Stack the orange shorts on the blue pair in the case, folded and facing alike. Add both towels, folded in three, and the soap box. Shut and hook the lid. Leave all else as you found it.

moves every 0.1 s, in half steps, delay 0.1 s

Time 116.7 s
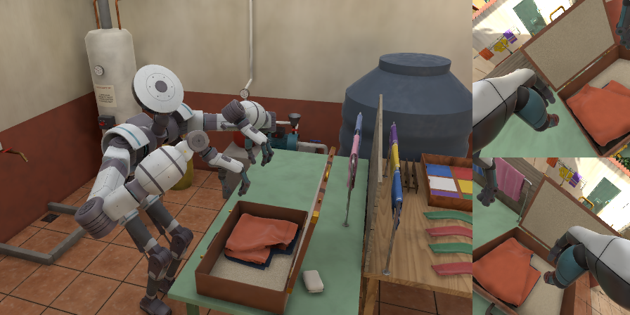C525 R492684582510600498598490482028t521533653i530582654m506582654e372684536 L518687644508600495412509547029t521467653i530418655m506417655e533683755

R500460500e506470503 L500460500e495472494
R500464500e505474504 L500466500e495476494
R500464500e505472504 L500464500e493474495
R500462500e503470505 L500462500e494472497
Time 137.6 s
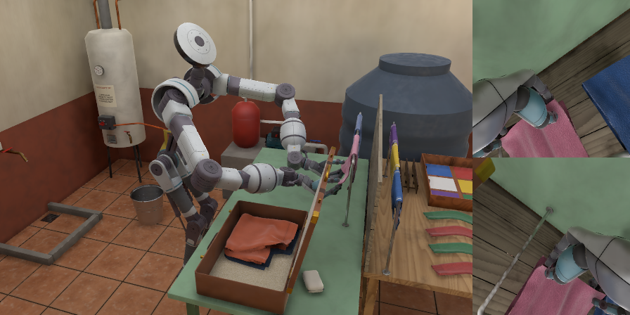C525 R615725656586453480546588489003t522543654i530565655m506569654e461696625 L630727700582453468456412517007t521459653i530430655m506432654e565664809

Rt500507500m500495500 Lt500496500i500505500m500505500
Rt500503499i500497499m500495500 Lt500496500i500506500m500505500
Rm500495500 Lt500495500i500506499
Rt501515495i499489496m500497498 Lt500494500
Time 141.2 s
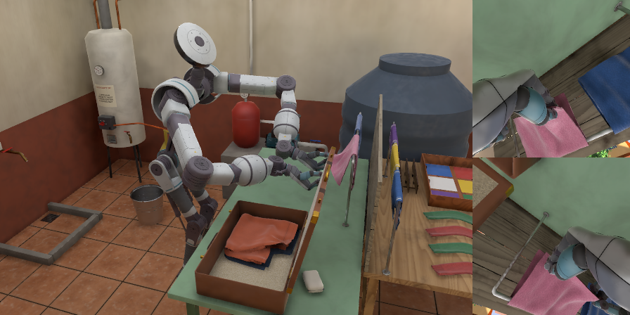C525 R599715662589460479538592491000t516555651i530556653m506564654e452688618 L613716705585461464464408515000t521454653i530439654m505441654e567654818

R462452513502500508500t504504498i501502500m500499500 L462448513504502507500
R467446510502500508500t504503498i501501500m500499500 L465444511502500508500
R472440510502500508500t503496501i501506502m500501501 L469438509502500508500
R475436508502500508500t502496501i501506502 L472436508504500507500e500446518
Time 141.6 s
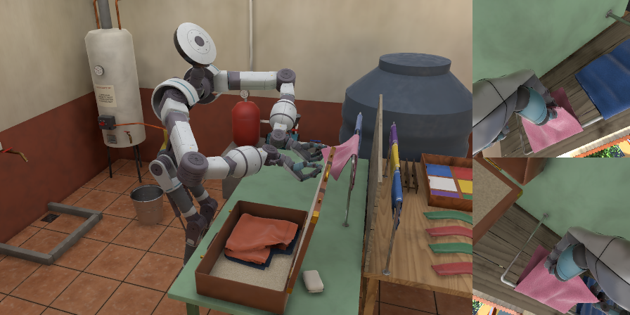C525 R590704664592467479532594492000t517554650i531559653m505565654e447679613 L605704708587467462470406513000t521454653i530439654m505441654e568643824

R478430509503498510500i501506502m499501501e493450483 L475432508504500507500e498442517
R477428508503498510500e492448484 L477430508503500510500e497444520
R477424508503500510500m500500501e491450487 L477426508503500510500e493442522
R475430508503500510500t502510496i499493497m501496498e493456490 L475430508505502509500
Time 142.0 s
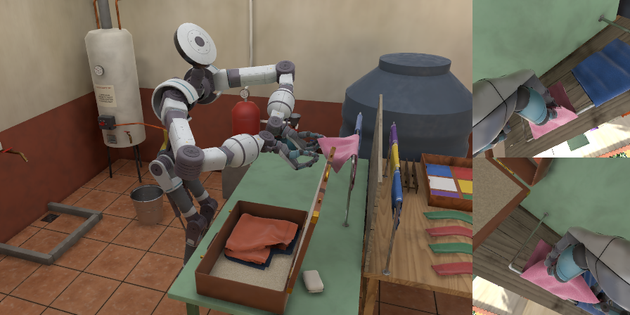C525 R586691666594473479527596494000t519551651i532565655m504566655e445672610 L600691710588473461475404511000t521454653i530439654m505441654e567634827

R477428508502500508500t504521492i498485494m502492496 L474430507504502507500
R475432508501498511500t504525489i498483492m501491495 L472436508503500510500
R472432508501498511500t503517493i498489495m501494497 L471434509503500510500
R471434509503500510500t502507497i496497499m501496498 L470434511506500511500
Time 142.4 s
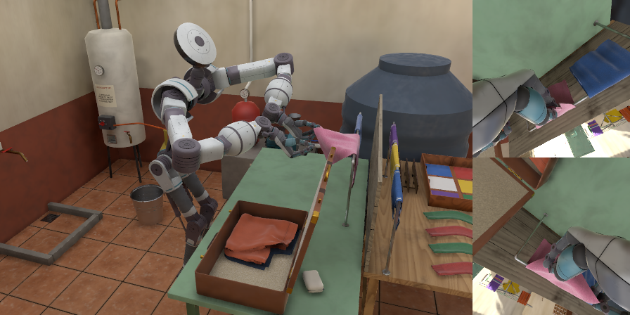C525 R580678668596480480519598495000t520561648i535556651m504564654e443663608 L595678712589480460482402508000t521454653i530439654m505441654e565624832

R472440510503500510500t500496501i497505502m501499499 L470440511506502511500
R481460507502500508500t499489503i499507503m500501500 L480462506
R495484503 L494486501
Rt500490503m500501501
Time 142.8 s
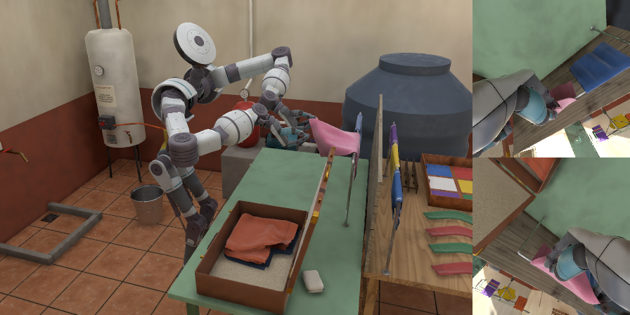C525 R575668670597486480513599497000t518560648i532560653m505565654e442656607 L589668713590486458487401506000t521454653i530439654m505441654e563615836

Rt499490503i501505502m500501501
Rt499490502i502506502
Rm499501501
R496498502i502506502m499502501 L496498502
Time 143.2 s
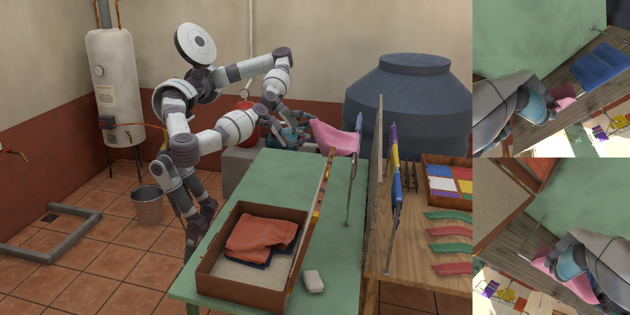C525 R576668669597487480513599497000t518556648i533562654m504565655e442656607 L590668713590486458487401506000t521454653i530439654m505441654e563615835

R496498502t499496501i500501501 L496498502e498490501
Rt501509497i498493497m501496498
Rt504521493i497484493m501492496
Rt505526490i497482491m502490495
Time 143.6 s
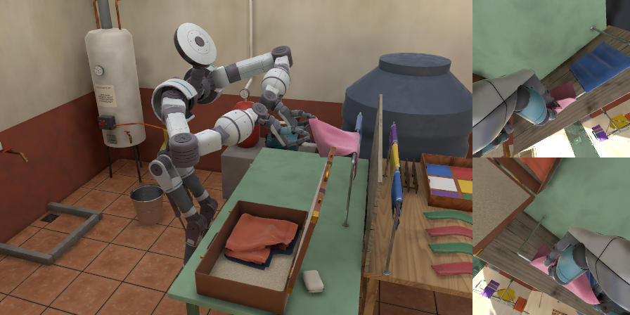C525 R575668670597486480513599497000t518555648i533560653m504564654e442656607 L589668713590486458487401506000t521454653i530439654m505441654e563614835

Rt504518493i498489495m501493496
R500500500t502507498i497500500m502495498
Rt500498501i498504502m501497499
Rt499492503i498507503m501500500
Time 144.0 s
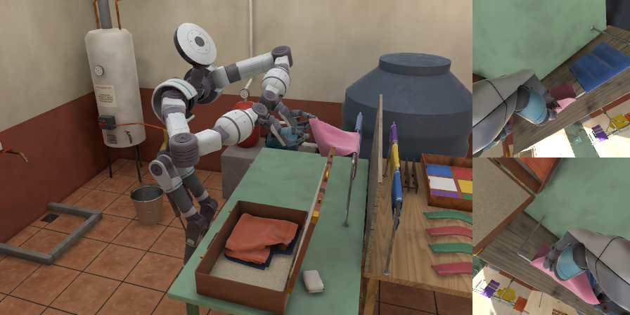C525 R575668670597486480513599497000t519561647i534558652m504565655e442656607 L589668713590486458487401506000t521454653i530439654m505441654e563614835

Rt499489503i499507503
Rt499489503
Ri501505502m501500500
Ri502505502m500501500
Rt499490502i502506502
R500504500499498498500t498488503i502508503m499503501
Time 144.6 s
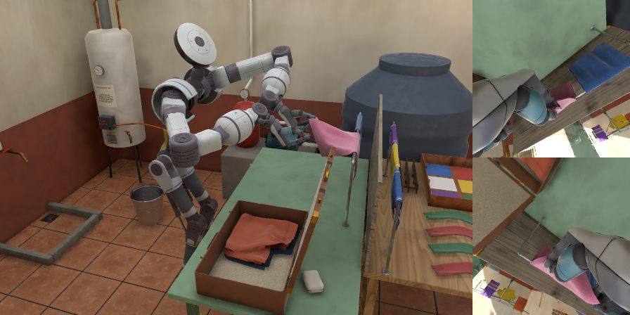C525 R575668670597486480513599497000t518559647i532560654m505565655e442656607 L590668713590486458487401506000t521454653i530439654m505441654e563614835

R501518502501494497500t498477504i502517504m498514503
R502534504502490495500t500467503i502533503m500531502
R500552504501484493500t502464501i500531500m500533499 L500500500
R501564506500480491500i498525499m502523498e461522495
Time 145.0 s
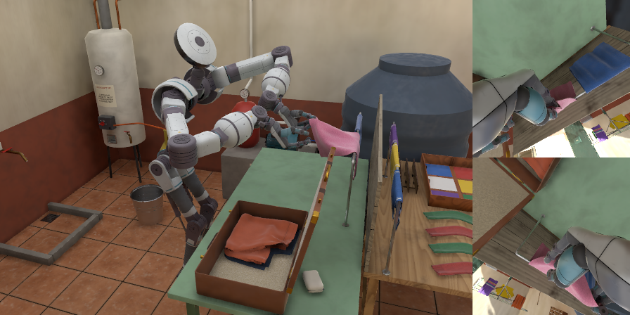C525 R576671670597484483515599498024t516536652i535579659m503580658e440658607 L590668713590486458487401506000t521454653i530439654m505441654e563614835

R504576507501476488500t502488500i498516498m501511498e461524498
R505582509500474487500i497506497m501504499
R503586510500474487500t502500501i497501498
R503586510501474488500
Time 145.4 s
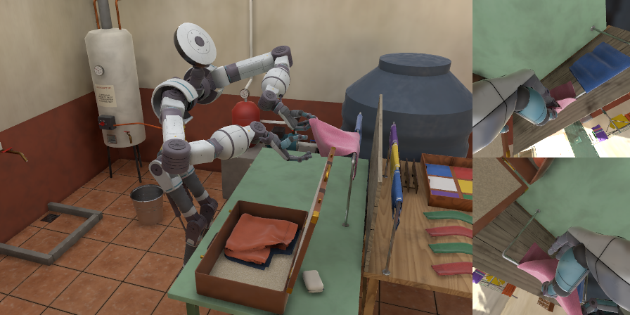C525 R577685672597477498523597501073t519511652i533605657m505604655e432663606 L590668713590486458487401506000t521454653i530439654m505441654e563614835

R505584509501472488500i499499500m501500500
R505582509501472488500
R503578510501476488500t501501500
R502568508500480491500i499499499
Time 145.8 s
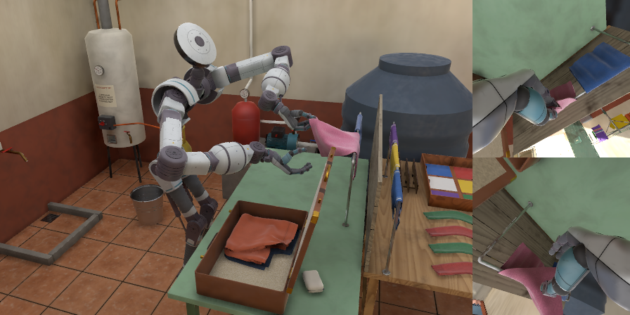C525 R578704675593467517532594507072t520512653i531604655m506604655e426674607 L590668713590486458487401506000t521454653i530439654m505441654e563614835

R501552506499484494500
R502534504499488494500m500499500
R501518502
hold
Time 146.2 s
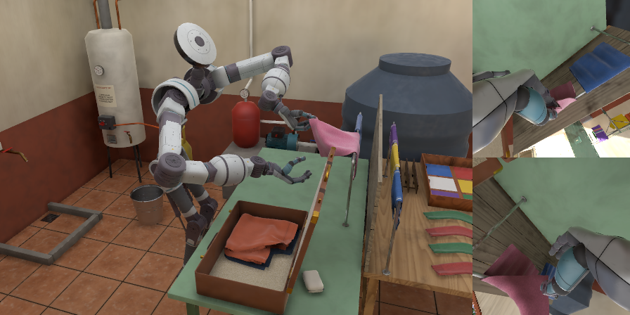C525 R579712677589463526536593510071t521512653i530603654m506604655e425680609 L590668713590486458487401506000t521454653i530439654m505441654e563614835

R500498500
hold
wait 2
R502500499
hold
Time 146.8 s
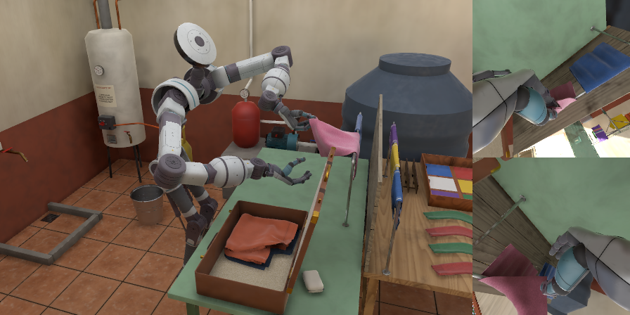C525 R578713677589462527536593510070t521512653i530603654m506603655e424681609 L590668713590486458487401506000t521454653i530439654m505441654e563614835

hold
hold
R502500504503498501500t501498500i500503500m500502499
R503500505507498501500t501497500i500504500m500504499
R505500509512496501500m500503500
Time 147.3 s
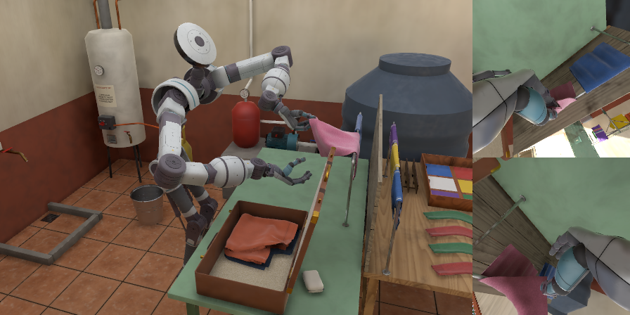C525 R579713677589462527536593512072t521512653i530604654m506604654e425681609 L590668713590486458487401506000t521454653i530439654m505441654e563614835

R505502513516494501500
R506500515519492501500
R508498516519492501500
R510498515519492501500
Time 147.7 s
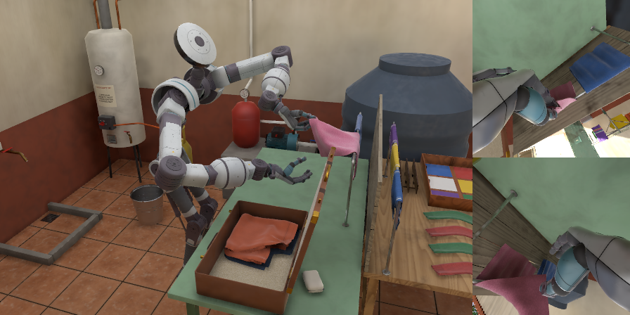C525 R580713679588460526535591523076t522510653i530607654m506607655e425684610 L590668713590486458487401506000t521454653i530439654m505441654e563614835

R511500517522492502500
R513496516522492502500
R513496516521492501500
R515494515521494501500
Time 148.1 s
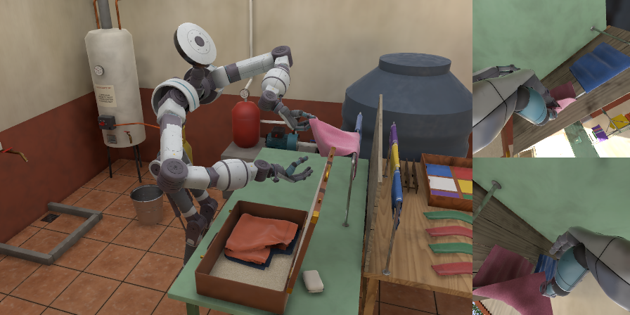C525 R583712683587457525531586540076t522510653i530607654m506607655e426689612 L590668713590486458487401506000t521454653i530439654m505441654e563614835

R514496518519492501500
R515492517519492501500
R516494514521492501500
R517494516522492502500
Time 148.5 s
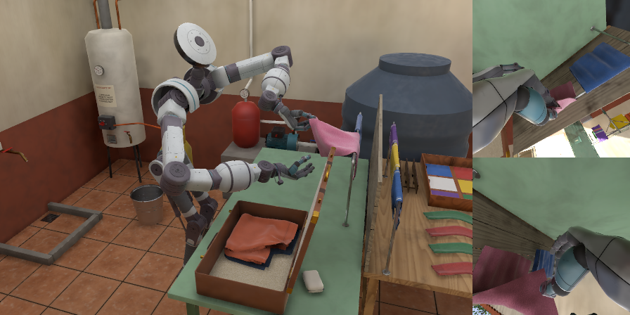C525 R585711686586455523528581551076t522510653i530607654m506606655e428693614 L590668713590486458487401506000t521454653i530439654m505441654e563614835

R519492515521492501500
R519488515521492501500
R520492517519492501500
R523488513519494501500
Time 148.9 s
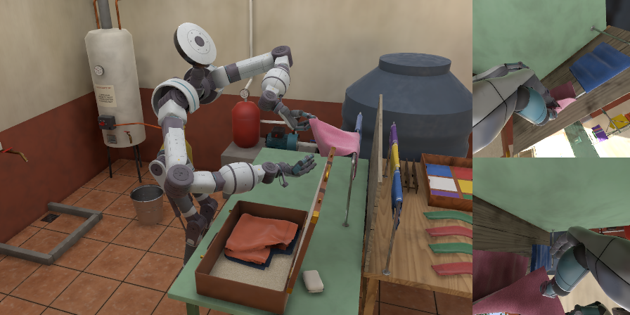C525 R589709689585452521524571566076t522510653i530607654m506606655e433699617 L590668713590486458487401506000t521454653i530439654m505441654e563614835

R525488514517494502500
R530482509510496502500
R537474506
R535476502
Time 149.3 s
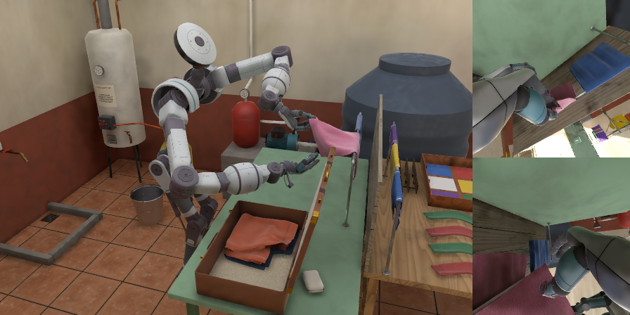C525 R594706691585451519520564574076t522510653i530607654m506606655e437700619 L590668713590486458487401506000t521454653i530439654m505441654e563614835

R528480501
hold
R504496500
hold
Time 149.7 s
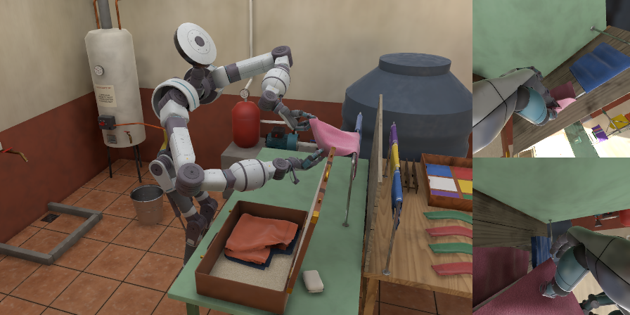C525 R600702692585451520520565574076t522510653i530607654m506606655e443697619 L590668713590486458487401506000t521454653i530439654m505441654e563614835

R500498500
hold
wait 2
R502494495
R503488492
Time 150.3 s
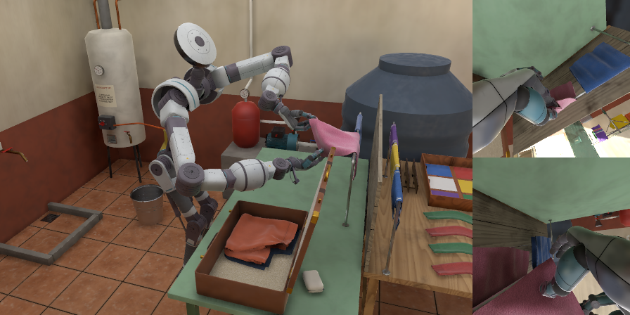C525 R600702692585451520520565574076t522510653i530607654m506606655e443697619 L590668713590486458487401506000t521454653i530439654m505441654e563614835

R504482487
R505478484
R507472478
R508468476
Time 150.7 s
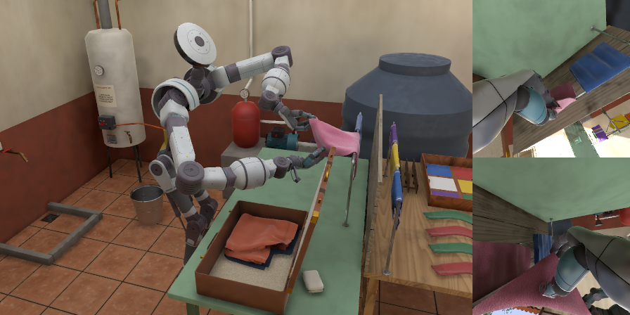C525 R601697688585451520520565574076t522510653i530607654m506606655e443693617 L590668713590486458487401506000t521454653i530439654m505441654e563614835

R508468476
R508468476
R497478477
R488486477
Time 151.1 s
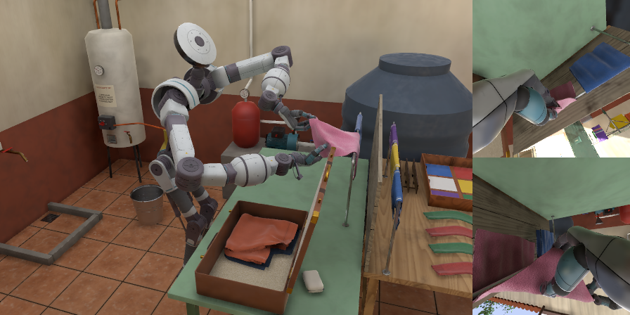C525 R602691683585451520520565574076t522510653i530607654m506606655e443687614 L590668713590486458487401506000t521454653i530439654m505441654e563614835

R478496480
R475500482502500499500
R477504485
R484504490
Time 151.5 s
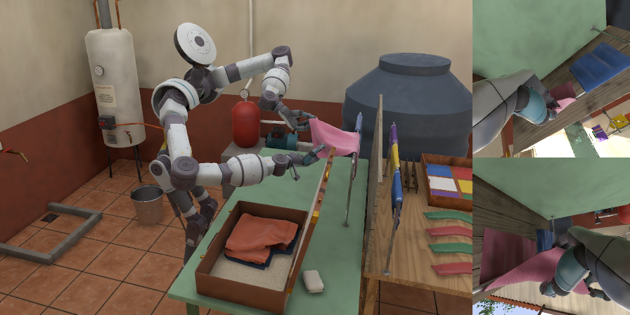C525 R598691680585451519520564574076t522510653i530607654m506606655e439686613 L590668713590486458487401506000t521454653i530439654m505441654e563614835

R492500497
hold
R500500500
hold
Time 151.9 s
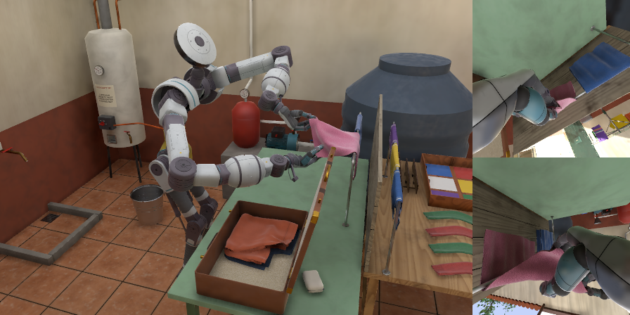C525 R596691679585451519520564574076t522510653i530607654m506606655e436687613 L590668713590486458487401506000t521454653i530439654m505441654e563614835

hold
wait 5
R501500502t500505501i500497500m500497500
R500502504t500507501i500495500m500495500
R500504504i500495500m500495500
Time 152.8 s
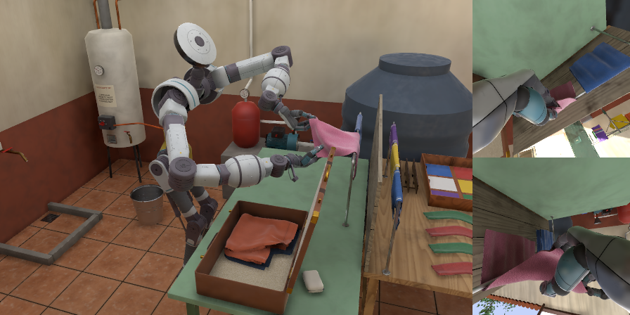C525 R596691679585451519520564574070t522513653i530604654m506604655e437687613 L590668713590486458487401506000t521454653i530439654m505441654e563614835

R500506504t500504500i500495500m500495500
R502504504t500503500i500495500m500495500
R500504504t500503500i500495500m500495500
R500504504t500503500i500495500m500495500
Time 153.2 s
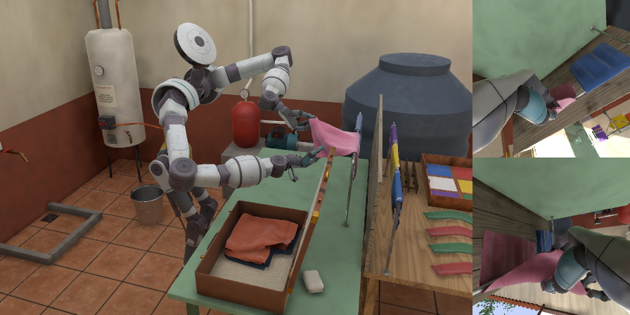C525 R596692680585451519521564574059t522518654i530598654m506598655e437688613 L590668713590486458487401506000t521454653i530439654m505441654e563614835

R500506504t500504500i500495500m500495500
R500504504i500495500m500495500
R500504504t500504500i500495500m500495500
R501504506t500504500i500495500m500495500
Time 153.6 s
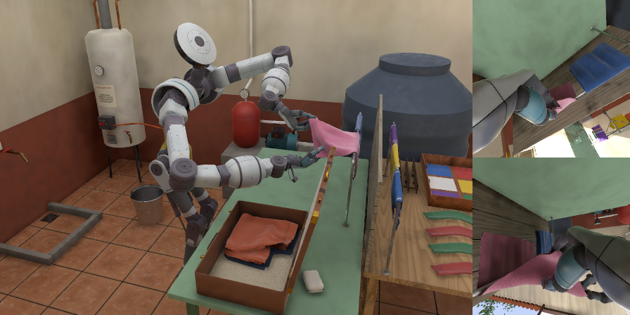C525 R596693681585451519520564574051t522521654i530593654m506592655e437689614 L590668713590486458487401506000t521454653i530439654m505441654e563614835

R503504505t500504500i500495500m500495500
R502504504t500505500i500495500m500495500
R500504504t499505500i500496500m500495500
R500504504t499505500i500496500m500495500
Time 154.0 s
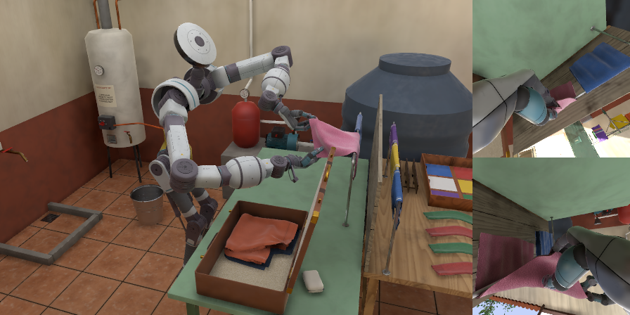C525 R597694682585451519520564574038t522527654i530586654m506585655e437690614 L590668713590486458487401506000t521454653i530439654m505441654e563614835

R500504504t500505500i500495500m500495500
R500504504t500506500m500494500
R500504504t500506500i500495500m500494500
R500502504t500506500i500495500m500494500
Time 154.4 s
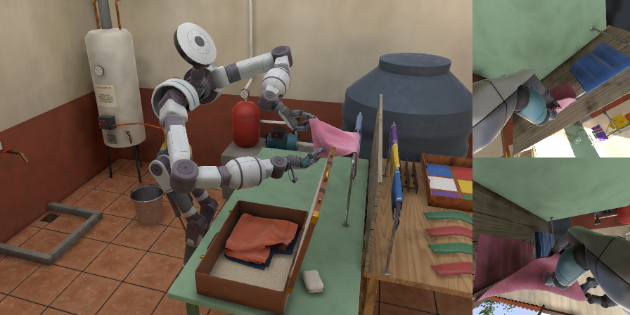C525 R597695683585451519520564574025t521534654i530581655m506578655e438691615 L590668713590486458487401506000t521454653i530439654m505441654e563614835

R502504504t500506500i500495500m500494500
R500504504t500506500i500495500m500494500
R500504504t500506500i500495500m500494500
R500504504t500506500i500495500m500494500
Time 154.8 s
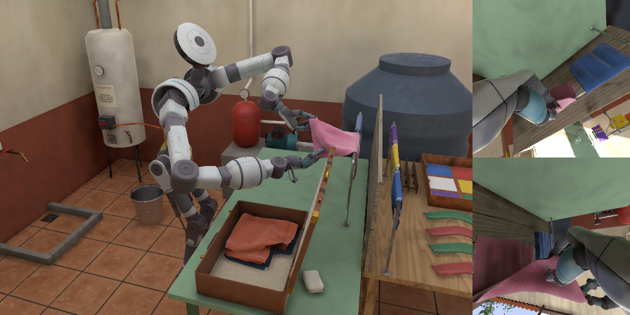C525 R597696684585451519520564574013t522540654i530575655m506572655e438691615 L590668713590486458487401506000t521454653i530439654m505441654e563614835

R500504504t500506500i500495500m500494500
R500504504t500506500i500495500m500494500
R500504504t500506500i500495500m500494500
R501506506t500507499i500494499m500495499
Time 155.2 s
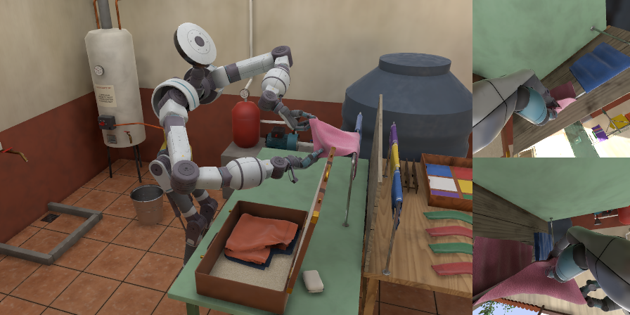C525 R597697685585451519520564574001t522546654i530570655m506565655e438692615 L590668713590486458487401506000t521454653i530439654m505441654e563614835

Ri500493499
Rt500504499i500492499
R500500500t501516495i499491497m500494497
Rt503529490i499484493m501490495
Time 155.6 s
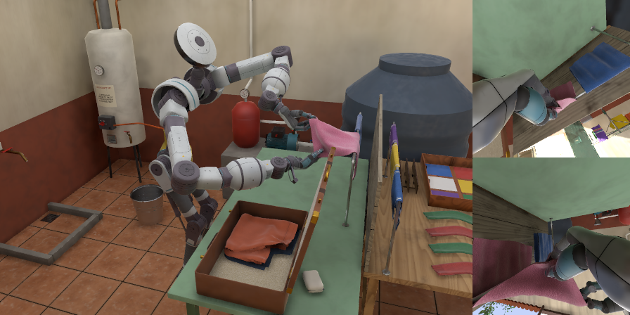C525 R597697685585451519521564574000t521544655i530567656m506563655e439693616 L590668713590486458487401506000t521454653i530439654m505441654e563614835

Rt504539484i499479489m501487493
hold
Ri500477490
R499500498498502501500m503488494
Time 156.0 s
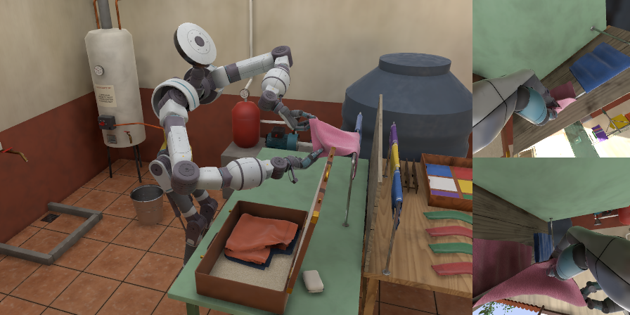C525 R597697685585451519520564574000t519547654i525569655m503562655e439693616 L590668713590486458487401506000t521454653i530439654m505441654e563614835

R498500496494504501500
R497498495490506503500
R495496491488508504500
R494494489485510506500
